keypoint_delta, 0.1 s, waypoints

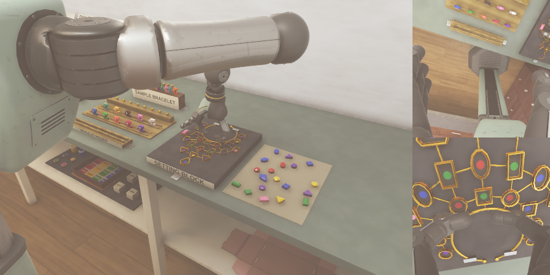R 8 542 879, -8 99 6, -81 -10 57, 21, tips 0 -21 130, 23 103 129, 0 18 131, -23 103 129. L -374 94 1039, 0 100 0, 94 0 -33, 126, tips 0 76 145, 23 -74 147, 0 -74 147, -23 -74 147. Base. Camera 589, -1 53 85, 100 1 0

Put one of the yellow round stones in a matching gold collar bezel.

R542502472496500504502501496t500501500i500500500m500500500r500499501 L500501500500499500500500501 B501499500
